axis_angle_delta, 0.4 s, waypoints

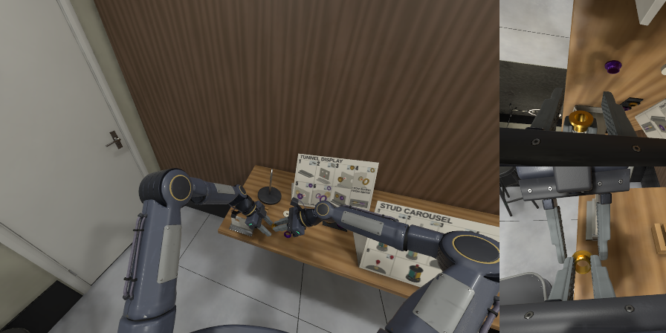R 499 -73 142, 13 73 -67, 98 -18 0, 18. L 505 -41 117, -11 -65 -75, 99 -17 0, 46. Base. Camera 61 6 773, 81 7 -59, 9 -100 0

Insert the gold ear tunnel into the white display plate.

right position: -0.1 0.1 -0.1; gripper: 0.0
left position: 0.0 0.1 0.0
